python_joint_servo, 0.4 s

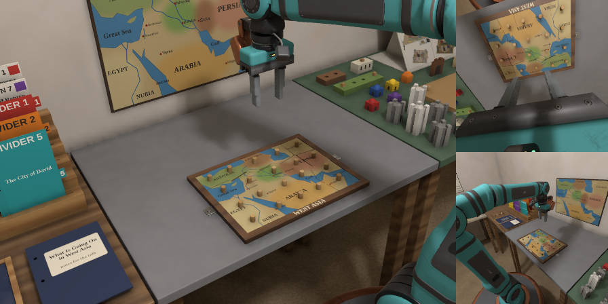R joints -37 -17 113 0 84 13, 400 253 222, 0 -1 -100, -41 91 0, 50. Camera -534 419 702, 83 -6 -55, -11 -99 -6
arm.servo_j([-0.643, -0.292, 1.973, -0.004, 1.463, 0.225])
arm.gripper.move(0.050)

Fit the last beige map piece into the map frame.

finish()
